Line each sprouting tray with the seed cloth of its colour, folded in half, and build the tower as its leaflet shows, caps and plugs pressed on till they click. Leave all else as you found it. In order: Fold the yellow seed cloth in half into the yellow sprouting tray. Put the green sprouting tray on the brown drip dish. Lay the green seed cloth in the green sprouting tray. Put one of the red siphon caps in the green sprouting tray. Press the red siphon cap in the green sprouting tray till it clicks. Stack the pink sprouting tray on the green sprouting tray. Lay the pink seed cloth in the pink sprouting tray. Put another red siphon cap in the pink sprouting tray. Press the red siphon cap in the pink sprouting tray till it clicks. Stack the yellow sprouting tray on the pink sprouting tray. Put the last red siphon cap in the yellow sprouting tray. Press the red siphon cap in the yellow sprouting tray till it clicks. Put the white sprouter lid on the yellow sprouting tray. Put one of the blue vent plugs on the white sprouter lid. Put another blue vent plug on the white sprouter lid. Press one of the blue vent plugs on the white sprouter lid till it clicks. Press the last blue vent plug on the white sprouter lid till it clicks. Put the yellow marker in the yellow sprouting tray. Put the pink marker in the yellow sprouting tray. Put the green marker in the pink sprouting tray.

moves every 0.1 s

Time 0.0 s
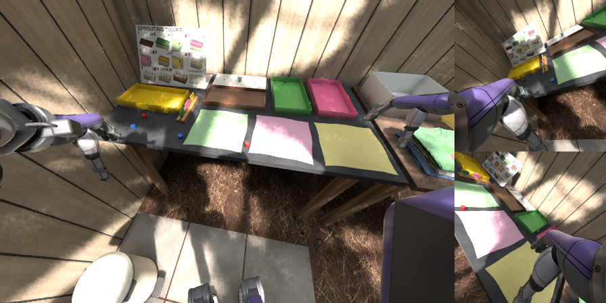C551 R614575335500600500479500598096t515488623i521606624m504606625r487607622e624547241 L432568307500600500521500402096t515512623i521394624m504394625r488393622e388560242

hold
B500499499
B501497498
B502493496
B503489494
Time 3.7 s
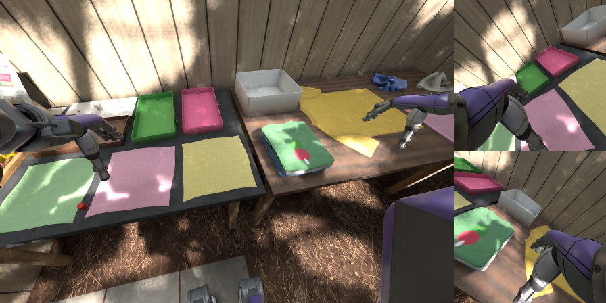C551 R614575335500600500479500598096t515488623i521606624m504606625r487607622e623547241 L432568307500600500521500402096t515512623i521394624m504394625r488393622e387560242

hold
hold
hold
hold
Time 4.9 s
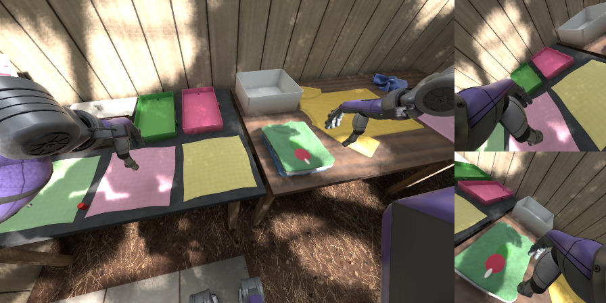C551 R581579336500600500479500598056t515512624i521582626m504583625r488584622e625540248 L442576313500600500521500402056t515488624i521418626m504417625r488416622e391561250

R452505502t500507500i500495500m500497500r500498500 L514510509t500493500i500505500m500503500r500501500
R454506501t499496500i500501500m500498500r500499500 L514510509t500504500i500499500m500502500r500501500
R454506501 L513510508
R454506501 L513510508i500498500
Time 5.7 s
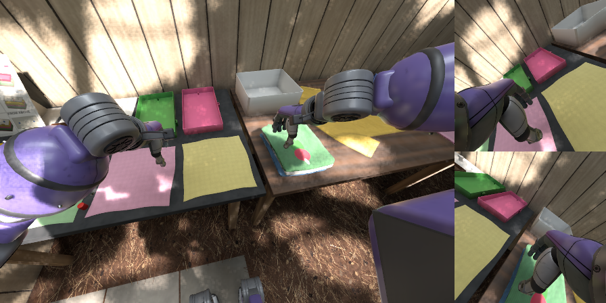C551 R540584337500600500479500598055t515512625i521582626m504582625r488583622e610510283 L454585321500600499521499402055t515488625i521418626m504418625r488417622e401567259

R454505501 L513511508
R456507501 L513512508
R467515502 L512516508
R479523502 L511522507
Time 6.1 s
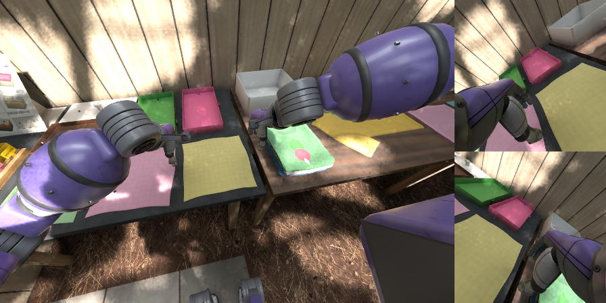C551 R522589337500600500479500598055t515512625i521582626m504582625r488583622e593506299 L460591324500600499521499402055t515488625i521418626m504418625r488417622e406570262

R486527502 L509524506
R487528502 L509526505
R487528503 L508525506
R487528503 L509525506e506507498
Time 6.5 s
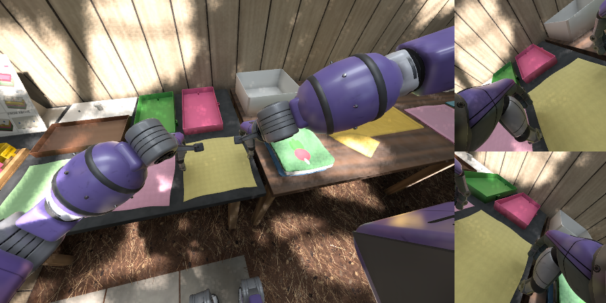C551 R516601338500600500479500598055t515512625i521582626m504582625r488583622e585513306 L463602327500600499521499402055t515488625i521418626m504418625r488417622e410575260

R487528502 L509525506e506507499
R488526502 L508523506
R492516501 L505515503
L502504501501501500500
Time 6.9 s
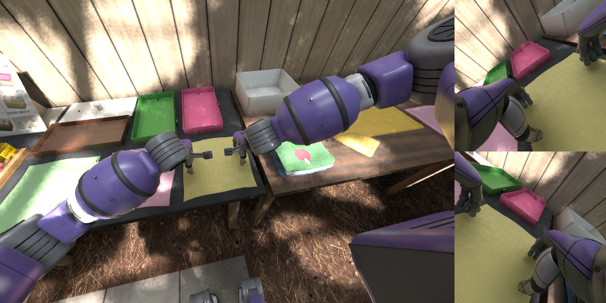C551 R511611339500600500479500598055t515512625i521582626m504582625r488583622e578519310 L467611329500600499521499402055t515488625i521418626m504418625r488417622e412578260

hold
L500500500500500500500
R500500500 L500500500
R500501500 L500500500
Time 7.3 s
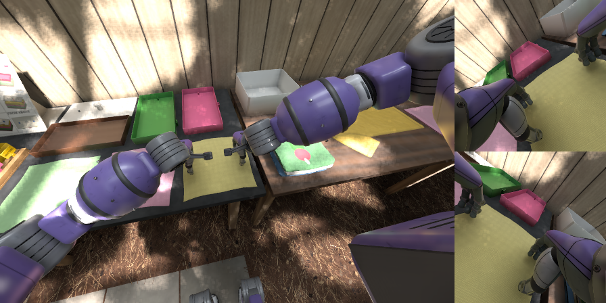C551 R511611339500600500479500598055t515512625i521582626m504582625r488583622e578519310 L467611329500600500520500402055t515488625i521418626m504418625r488417622e412578260

R500504500501501500500 L499504500
R500508500 L499508500501500500500
R499510500501500500500 L499510499
R499509500501500500500 L500509499501500500500
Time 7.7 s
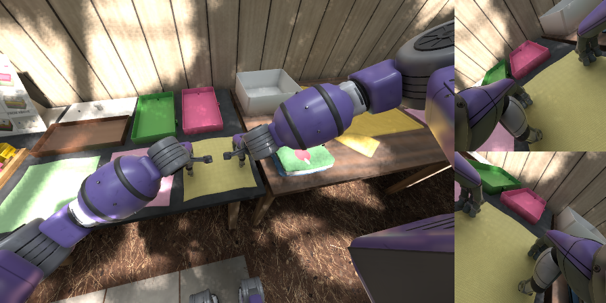C551 R510614339500600501480499598055t515512625i521582626m504582625r488583622e577522310 L466613329500600501520501402055t515488625i521418626m504418625r488417622e412579259

R500505500 L500505500
hold
L500500500
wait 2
R500502500 L500501500
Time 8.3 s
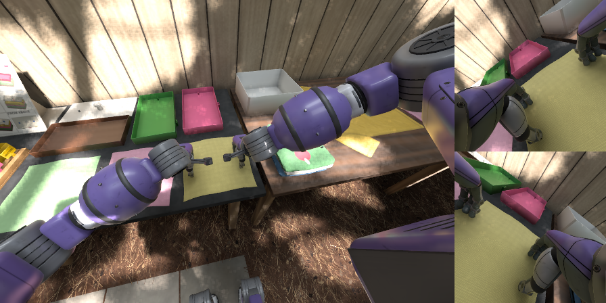C551 R510615339500600502480498598055t515512625i521582626m504582625r488583622e577523311 L466615329500600501520501402055t515488625i521418626m504418625r488417622e412579258

R500503500 L500503500
R500503500 L500504500
R500504500 L500503500
L500504500
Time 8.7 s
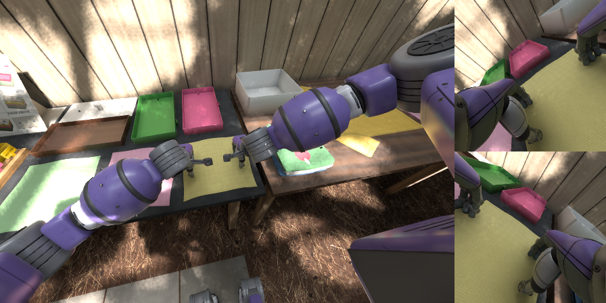C551 R510616339500600502480498598055t514511624i521582626m504582625r488583622e577523311 L466616329500600502520501402055t515488624i521418626m504418625r488417622e412580258

hold
R500503500t501500500
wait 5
Rt502501500
hold
hold
R501495500 L500502500
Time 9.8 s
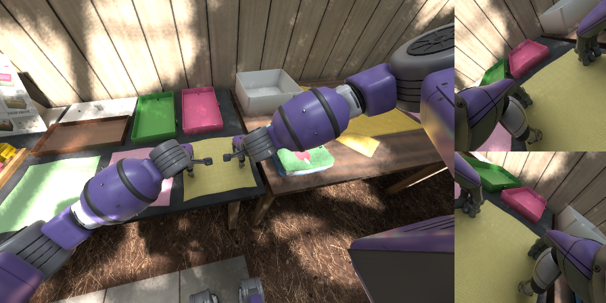C551 R510615339500600501480499598055t515512624i521582626m504582625r488583622e577523311 L466616329500600501520501402055t515488624i521418626m504418625r488417622e412580258

R501487500501500501500 L500500500t501500500
R500482501 L500498500501500501500
R500481500t499500500 L499497500
R500480501 L500498501
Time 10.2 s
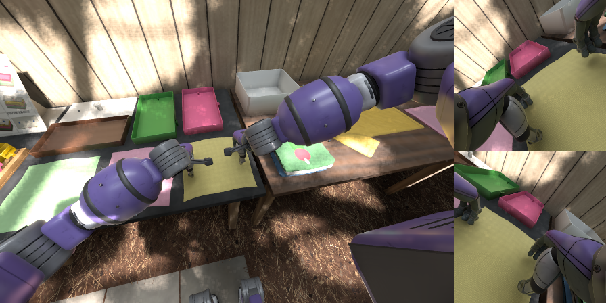C551 R511608339499600502480498598055t516512624i521582626m504582625r488583622e579519310 L466615329499600502520502402055t515488624i521418626m504418625r488417622e412579258

R501480503 L500499502
R502481503 L500500503
R502481503 L499501503
R501481503 L499501503
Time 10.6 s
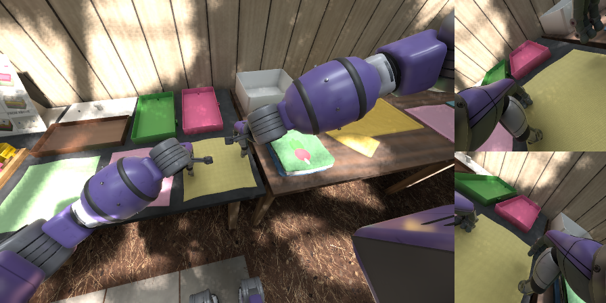C551 R511599341499600502480498598055t515512624i521582626m504582625r488583622e581513308 L466615330499600502520502402055t515488624i521418626m504418625r488417622e413579259

R501482502
R501489501 L500500501
hold
hold
hold
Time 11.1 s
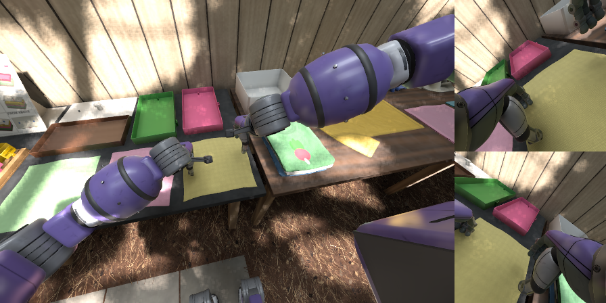C551 R511595341499600502480498598055t515512624i521582626m504582625r488583622e582510306 L466615331499600502520502402055t515488624i521418626m504418625r488417622e413579259

R501500500
R504500501
R511499503500502500500
R519497504500505501500e512495492
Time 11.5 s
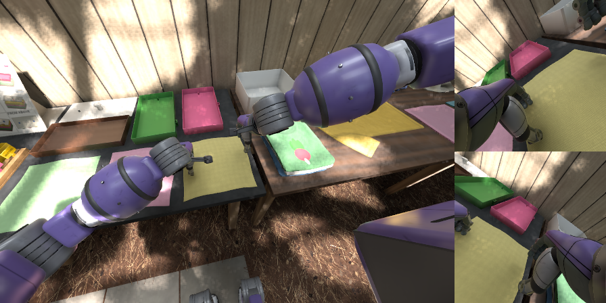C551 R515595342499600502482498598055t515512624i521582626m504582625r488583622e584510306 L466615331499600502520502402055t515488624i521418626m504418625r488417622e413579259

R526496504500507502500e517490488
R532495505501508502500e520491485
R539494505501510503500e525491480
R544493504500512503500e528492476
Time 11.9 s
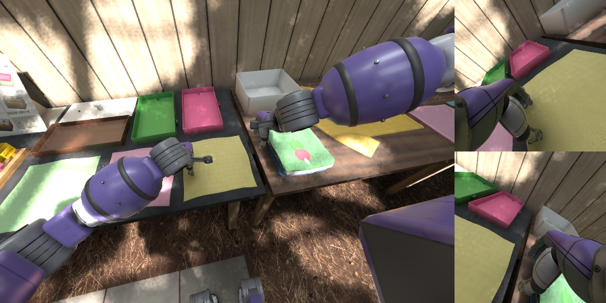C551 R530593344495600504496496600055t515512624i521582626m504582625r488583622e593506299 L466615331499600502520502402055t515488624i521418626m504418625r488417622e413579259

R549492504500513504500e531494471
R550493501501513504500e532498468
R551495498501514505500e532503465
R546498494501514507500e531509463
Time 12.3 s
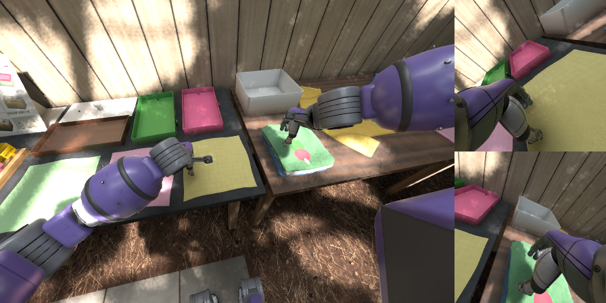C551 R549590344489599506514496599055t515512624i521582626m504582625r488583622e607505285 L466615331499600502520502402055t515488624i521418626m504418625r488417622e413579259

R538502489500514509500e530517462
R528507484499513511500e528526462
R518512483498511513500e524534464
R509515486499509512500e518541468
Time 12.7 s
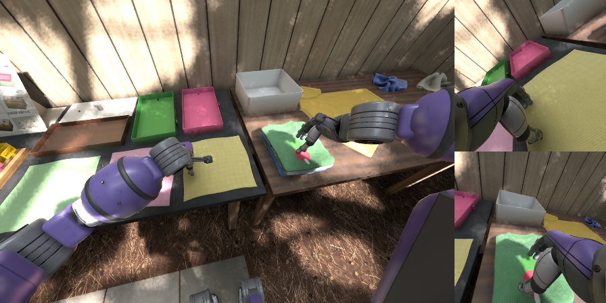C551 R561594338472596508534502594055t515512624i521582626m504582625r488583622e620517268 L466615331499600502520502402055t515488624i521418626m504418625r488417622e413579259

R504516491500506509500e512545476 L500501500
R501517495500504504500e505548481
R497517499499501499500e499550490
R487518502498498498500e492555498
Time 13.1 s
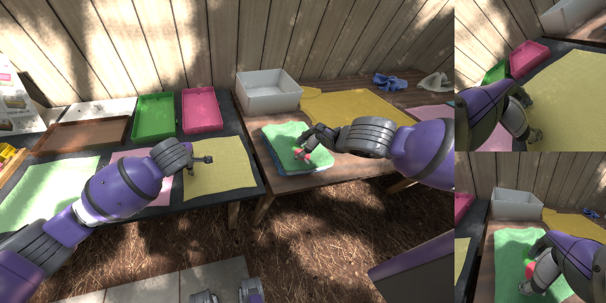C551 R560599337468594510538503592055t515512624i521582626m504582625r488582621e623537260 L466615331499600502520502402055t515488624i521418626m504418625r488417622e413579259

R475519503497494498500e486555505
R465521502497492499500e480551512
R456521502496489499500e475548519
R450520502495486498500r499502503e470544524
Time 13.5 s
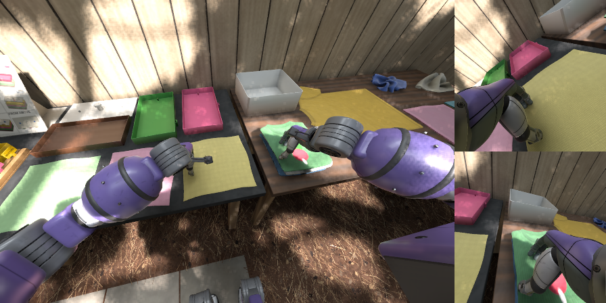C551 R546601339474596508527499596054t515512624i521582626m504580624r487581619e615557266 L466615331499600502520502402055t515488624i521418626m504418625r488417622e413579259

R448518503494485498500m500502502e468537526
R450515503494484496500e466529527
R452511502495483494500m500503503r501503504e467522527
R457506501497484494500m500502501
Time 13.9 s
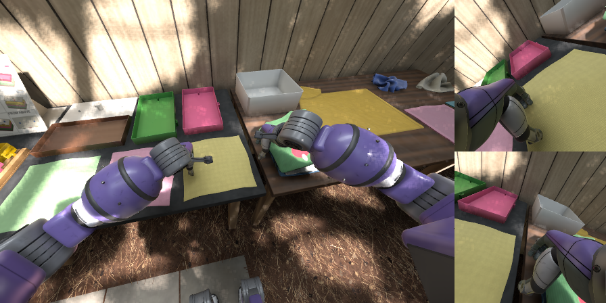C551 R529603340483598501507500600055t515512624i521582626m504583626r487581621e600569278 L466615331499600502520502402055t515488624i521418626m504418625r488417622e413579259

R463498503499485493500m500499500r501504502
R470489503501487493500m500499499r500499499
R475488501502489493500
R480490501502491494500
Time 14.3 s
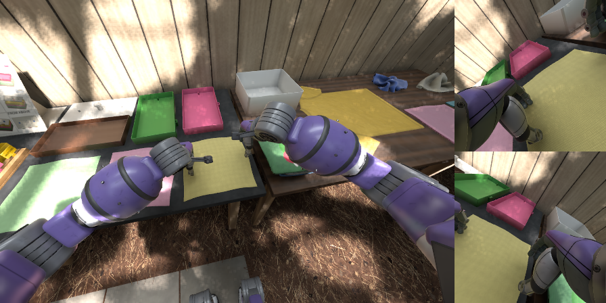C551 R514600341495600500486499599055t515512624i521582626m504582625r487583622e589572287 L466615331499600502520502402055t515488624i521418626m504418625r488417622e413579259

R485492501501493495500r500500499
R489494500501495497500
R494497499501497499500
hold
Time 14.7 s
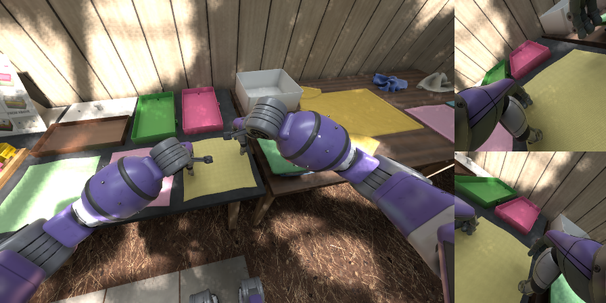C551 R510597341499600502479498598055t515512624i521582626m504582625r487583622e584572291 L466615331499600502520502402055t515488624i521418626m504418625r488417622e413579259

R500500500
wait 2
R500514500
R500529500
R500535500500501499500e502509491
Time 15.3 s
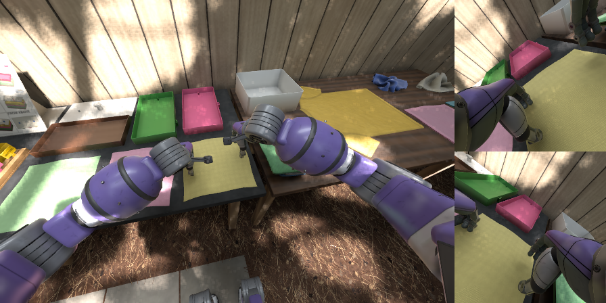C551 R510604341499600502479498598055t515512624i521582626m504582625r487583622e584574289 L466615331499600502520502402055t515488624i521418626m504418625r488417622e413579259

R500532500
R500522500500500500500
R500512500
R500507500
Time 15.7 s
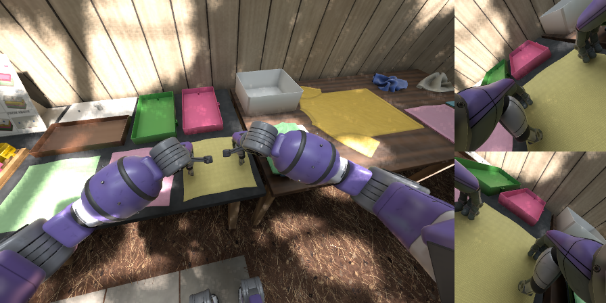C551 R510613341500600502480499598055t515512624i521582626m504582625r487583622e584576286 L466615331499600502520502402055t515488624i521418626m504418625r488417622e413579259

R500506500
R500504500
hold
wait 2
R500501500 L500501500
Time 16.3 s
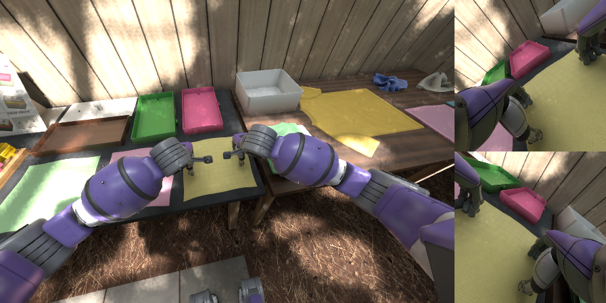C551 R510615341500600502480498598055t515512624i521582626m504582625r487583622e585577286 L466615331499600502520502402055t515488624i521418626m504418625r488417622e413579259

R500502500 L500502500
R500503500 L500503500
R500504500 L500504500t499500500
L500505500
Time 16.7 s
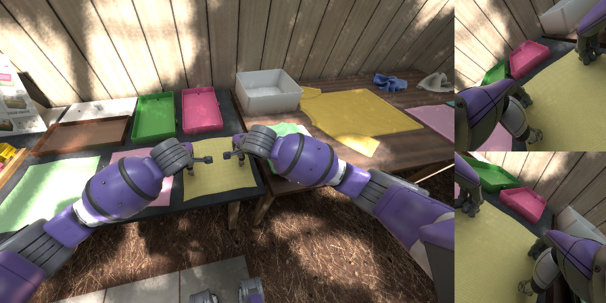C551 R510615341500600502480498598055t515512624i521582626m504582625r487583622e584577286 L466616331499600502520502402055t515488624i521418626m504418625r488417622e413579259

hold
R500504500 L499504500
hold
hold
Rt500500501
Lt501500500
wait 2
Rt500504500i500495500m500495500r500495500 Lt500495500i500505500m500505500r500505500
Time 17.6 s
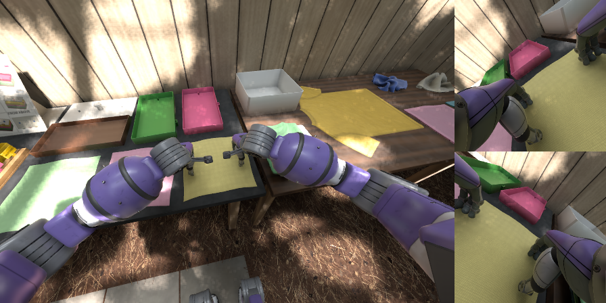C551 R510615341500600501480499598055t515512625i521582626m504582625r487583622e584577286 L466616331499600502520502402055t515488624i521418626m504418625r488417622e413579259

hold
R500503500i500495500m500495500r500495500 Li500505500m500505500r500505500
R500503500t500505500i500495500m500495500r500495500 Lt500495500i500506500m500505500r500505500
Ri500495500m500495500r500495500 Lm500505500r500505500
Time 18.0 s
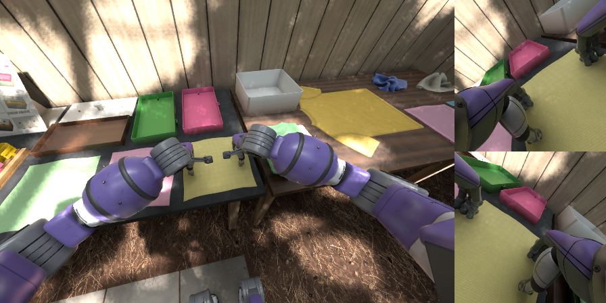C551 R510615341500600501480499598048t515513625i521576626m504576625r487577622e584577286 L466616331499600501520502402049t515487624i521424626m504424625r488423622e413579259

Ri500494500m500495500r500495500 L499503501t500499500i500506500m500505500r500505500
Ri500494500m500495500r500495500 Li500506500m500505500r500505500
Rt501506500i500494500m500495500r500495500 Li500506500m500505500r500505500
Ri500494500m500495500r500495500 L499504500t500499500i500506500m500505500r500505500
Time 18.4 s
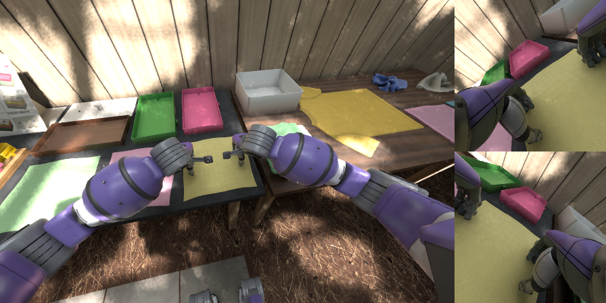C551 R510615341500600501480499598041t514513625i521569626m504570625r487571622e584577286 L466616331499600502520502402043t515488624i521431626m504430625r488430622e413579259

Ri500494500m500495500r500495500 Li500506500m500505500r500505500
Rt500502500i500494500m500495500r500495500 Li500507499m500505500r500505500
Ri500494500m500495500r500495500 Li500508499m500505500r500505500
Ri500494500m500495500r500495500 L500504499500500500500i500504499m500505500r500505500
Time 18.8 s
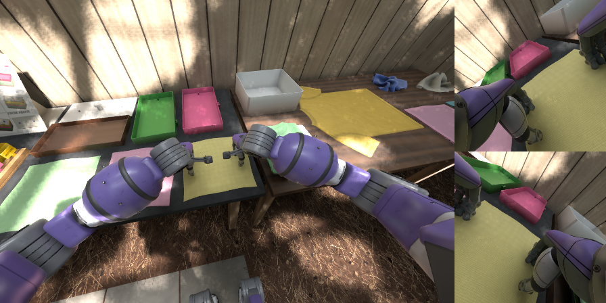C551 R510615341500600501480499598035t515513625i521563626m504564625r487565622e584577286 L466616331499600502521502402040t515489624i521434626m504435625r488435622e413580259

Ri500494500m500495500r500495500 Lm500505500r500505500
R500504500i500493499m500495500r500495500 Lm500505500r500505500
Ri500492499m500495500r500495500 Lm500506499r500505500
Ri500492499m500495500r500495500 Lt500496500m500501499
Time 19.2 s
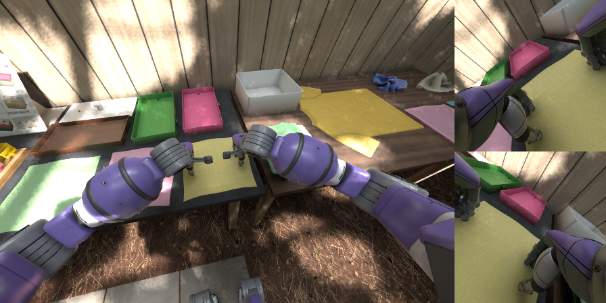C551 R510615341500600501480499598029t514512625i521555626m504557625r487558622e584577286 L466616331500600502521502402036t515489624i521437625m504439626r488442622e413580259

Ri500494500m500495500r500495500 Lt502471495i499513496m500507497
Ri500495499m500495500r500495500 L499505500t505450483i499526489m501512494r500501500
R501503501i500495499m500495500r500495500 L499504501t508437468i499533482m501518491r500501500
Rm500494500r500494500 Lt507455471i500526485m501517492r500505500
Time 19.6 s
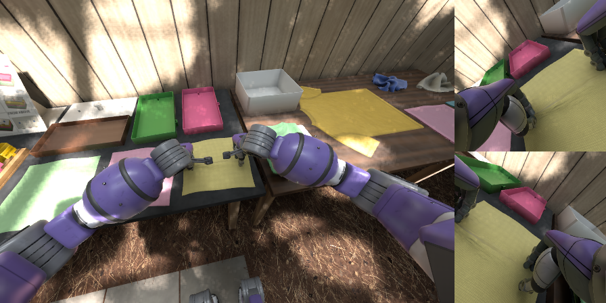C551 R510615341500600501480499598022t515513625i521548625m504552626r487552622e584577286 L466616331500600502520502402000t516463620i518449621m505449621r488444622e413580258

Rt500510499i500501500m500499499r500495500 Lt507459473i501526485r500506500
R500504500t502534493i498488495m501493496 Lt507459472i499528484m500513495r500507500
Rt506555478i497476486m501487492 L499504501t506458471i498531483m501511496r500506500
Rt509564463i496468478m502483489 Lt506458469i497533481m501512495
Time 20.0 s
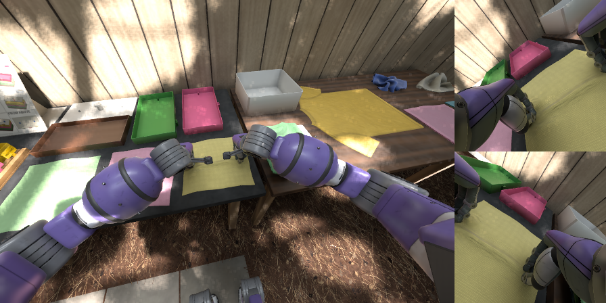C551 R510616341500600501480499598003t515526624i521542622m504547623r487548622e584577286 L466616331499600503521503402000t517456619i521450623m505458619r488450622e413580259

R500502501t509548467i495473480m501485492 Lt507461471i497533481m501511496
R500501500i496472479 L500504499t507459469i496534479m501511495
R500502500 Lt508457468
R500500501t511543468 L500500501500500500500t508456467i495534477
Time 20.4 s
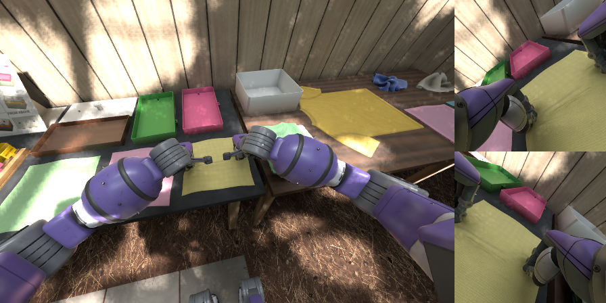C551 R510616341500600502480498598000t513541620i521542623m504543623r487547622e584577286 L466616331500600503521503402000t516459620i521453624m505461620r488453622e413580258

Rt511544468m502486491 Lt508455466
Rm502486490 L500501500i495535476
R500501500t511543467 Lt510461468m500503498
Rt511543467 Lt510462469i495532477
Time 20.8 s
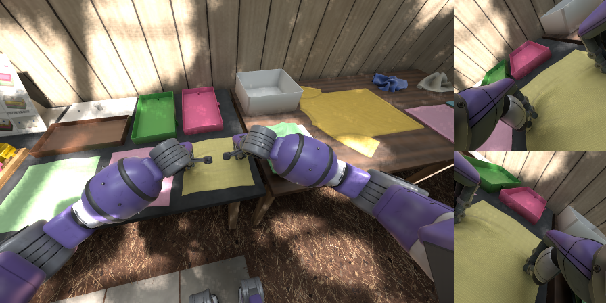C551 R510616341500600502480498598000t513542620i521542623m504544623r487547622e584577286 L466616331500600503521503402000t513451618i521455624m505466617r488453622e413580258

Lt510462470
hold
hold
Lt511462469
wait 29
Li495531478
hold
hold
R500498500 L500497500
R500495500 L500494500
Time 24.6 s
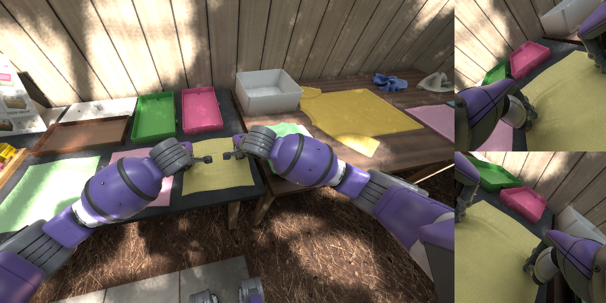C551 R510616341500600501480499598000t512542620i521542622m504544623r487547622e584577286 L466615331500600503521503402000t513450618i521455624m505466617r488453622e413580258

R500492500m502485490 L500493500
R500492500 L500493500
R500493500 L500493500
R500493500i497475481m501489490r500504500 L500493500
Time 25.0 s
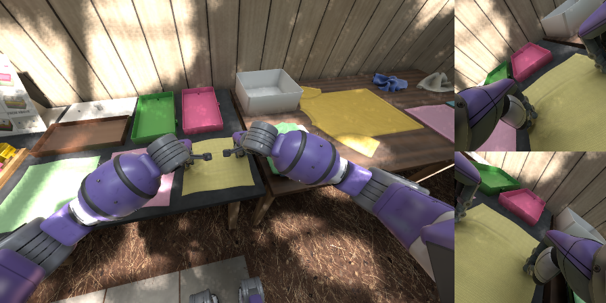C551 R510612341500600502480498598000t512543620i521542622m504544623r487547622e584576286 L466612331500600503520503402000t513450618i521455624m505466617r488453622e413579259

R500492500t509538473i498479485m501491493 L500493500
R500493500t507531479i499483489m500493495r500503500 L500493500t506482490i498515491m499493503r500496500
Rt505524485i500486492m499495497 Lt504486492i499512494m499491503
R500499501t503517490i501489495m498497499 Lt505479485i499518490m498494502
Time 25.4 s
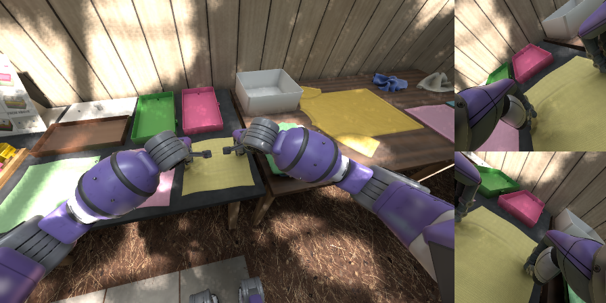C551 R510610341500600502480498598000t513543620i520546624m506547624r487551622e584576287 L466609331500600503521503402000t513449618i520452625m506464616r488451622e413578260

Rt502510494i502493497m497499499 Lt504487491i501515494m497493505
R500500500t503501498i505498500m500502501 Lt503495495i503511496m496492507
Rt502497500i505501501m500503502r500501500 Lt503500497i504507497m495491507r500499500
Rt500486503i502513503m498513504r499512502 Lt501512502i505494502m494480511r499488502
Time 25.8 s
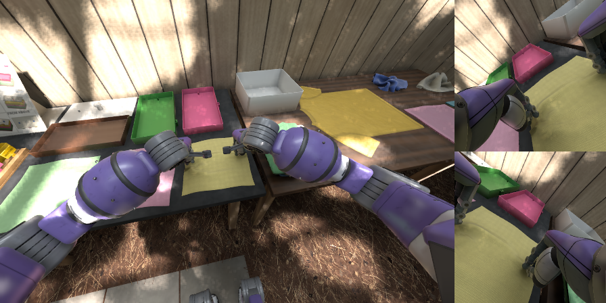C551 R510610341500600502480498598000t512541619i523547625m502550625r487551622e584576287 L466609331500600503521503402000t515450617i525455624m506463617r488449622e413578260

Rt500469505i502534505m498534506r499532503 Lt497538506i501467505m493458513r497468503
R500501500t500455504i501547502m499546502r500543500 L500501501t497553505i500449502m493445511r499461501
Rt501463501i501539500m501534499 Lt496554505i501452500m494442510r501464498
Rt501479499i498527497m503521496r502518497 L500501500t499530498i499471497m499476499r500481497
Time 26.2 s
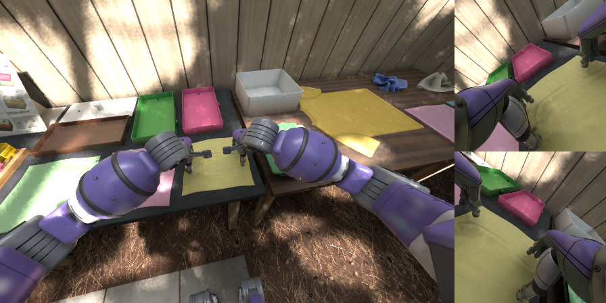C551 R510610341500600502480498598080t513497624i524589628m501594628r487594623e584576287 L466610331500600503521503402076t512499622i525408628m499409628r486406623e413578260

R500501500i498513497r501508498 Lt501512499i499487497m499487498r501491498
Rt501499500i498508498 L500501500t501504501i498496499r502497499
Rm501501499 Lt501501501r502498499
Ri499503499 L500501500t501499501i499497499
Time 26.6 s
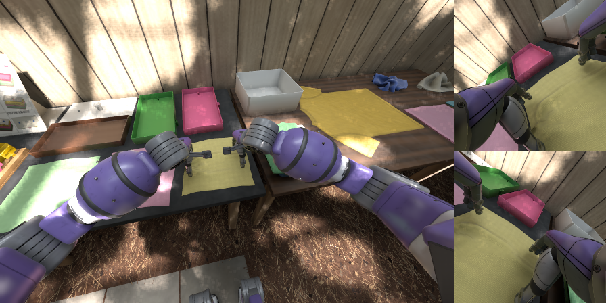C551 R510610341500600502480498598089t514494623i522597627m504599626r488599621e584576287 L466610331500600503521503402089t513506623i523402627m499402627r486401622e413578260

R500501500t501501501 L500501500t501499501i499499500
L500501500499500500500t501499501
Ri500502498m500499499
Ri500503498
Ri500503498 L500501500t501500500i499500499
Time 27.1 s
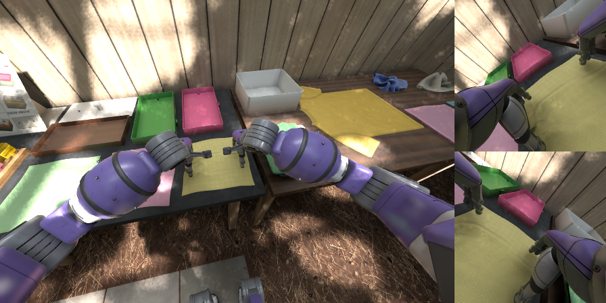C551 R510611341500600502480498598087t515495624i521595627m504598625r488599621e584576287 L466610331500600502520502402089t514505624i522401627m499402627r486401621e413578260

R500501500i500504498
Ri500504498 L500501500
Ri500504498 L500501501
Ri500504498 Lt500500501
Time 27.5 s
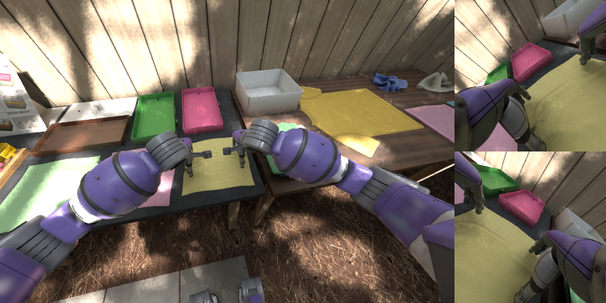C551 R510611341500600502480498598086t515495624i521594627m504598625r488599621e584576287 L466611332500600502520502402089t515505624i521402626m499402627r486401621e413578260

R500501500i500504498 L500501500
Ri500504498 L500501500
Ri500504498
Ri500504498 L500501500
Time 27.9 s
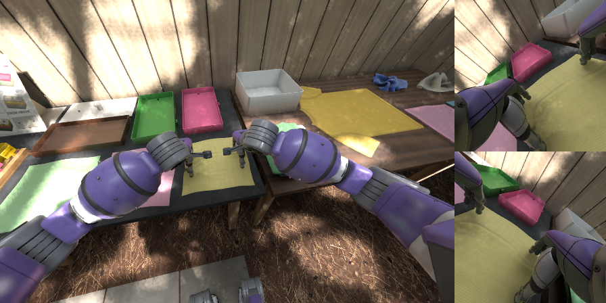C551 R510611341500600502480498598086t515495624i521594628m504598625r488599621e584576287 L466611332500600502520502402089t514505625i521402626m499402627r486401621e413578260

Ri500504498
R500501500i500505498 L500501500
R500503500i500505498 L500503500
R500505500i500505498 L500505500
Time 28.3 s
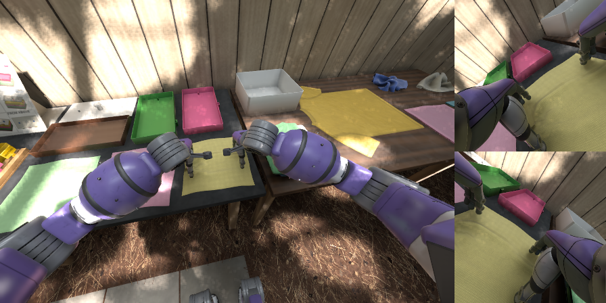C551 R510612341500600502480498598086t515495624i520594627m504598625r488599621e584576287 L466612332500600502520502402089t514505625i521402626m499402627r486401621e413579260

R500505500i501504498 L500506500
R500505500i501504498 L500505500
R500506500i501504498 L500505500
R500506500i500504498 L500505500
